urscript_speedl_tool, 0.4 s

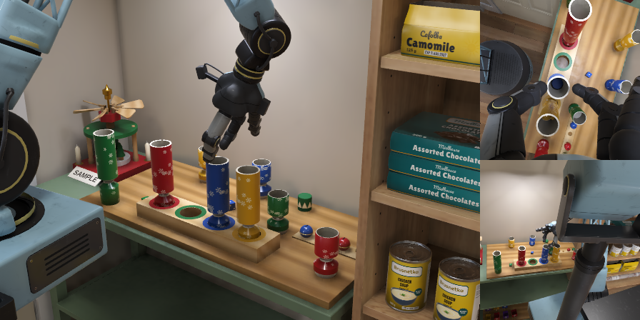R -52 482 1261, -35 92 20, 44 -4 90, 45, tips 0 -35 176, 30 125 157, 0 33 178, -30 120 161. Camera 717, 0 38 93, 100 1 0

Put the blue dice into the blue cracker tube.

speedl(in_tool([0.040, 0.156, 0.024, 0.23, -0.25, -0.59]), a=5)
rq_move(179)
set_thumb([0.000, 0.000, 0.000])
set_index([0.000, 0.002, -0.003])
set_middle([0.000, 0.000, 0.000])
set_ring([0.000, 0.005, -0.003])
